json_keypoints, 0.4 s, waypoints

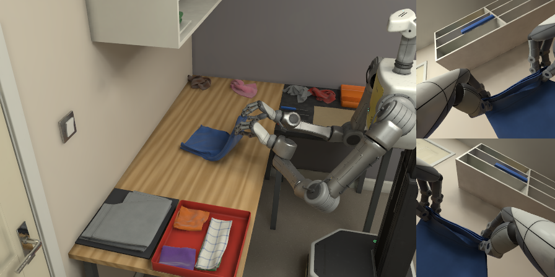R 676 -136 207, 91 18 -37, 37 -1 93, 0, tips 17 39 134, 26 54 136, 7 56 138, -11 52 132. L 679 13 205, 91 -20 -37, -38 0 -92, 0, tips 17 -42 135, 26 -56 136, 9 -59 137, -11 -51 132. Base. Camera 425 1663 1195, 20 -83 -53, -97 -24 0
{"right": {"points": [566.5, -158.2, 251.1, 672.2, -136.3, 197.8, 679.7, -136.5, 216.3], "thumb": [16.7, 39.3, 134.4], "index": [25.7, 54.5, 135.8], "middle": [7.3, 56.0, 137.6], "ring": [-11.4, 51.8, 131.7]}, "left": {"points": [569.8, 36.8, 249.9, 674.8, 13.2, 195.8, 682.4, 13.2, 214.3], "thumb": [17.0, -41.5, 134.8], "index": [26.1, -56.5, 136.5], "middle": [8.6, -58.6, 137.1], "ring": [-11.4, -51.3, 131.6]}, "base": [0.0, 0.0, 0.000]}

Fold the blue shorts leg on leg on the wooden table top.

{"right": {"points": [567.2, -158.4, 250.8, 673.0, -136.6, 197.6, 680.4, -136.6, 216.2], "thumb": [22.7, 83.3, 109.4], "index": [17.5, 27.4, 120.8], "middle": [5.5, 38.6, 127.9], "ring": [-11.4, 51.5, 131.5]}, "left": {"points": [569.7, 37.0, 250.1, 674.7, 13.4, 196.1, 682.3, 13.4, 214.6], "thumb": [23.5, -86.5, 108.9], "index": [18.0, -28.6, 121.9], "middle": [5.0, -40.2, 127.1], "ring": [-11.4, -52.1, 131.6]}, "base": [0.1, -0.2, 0.000]}
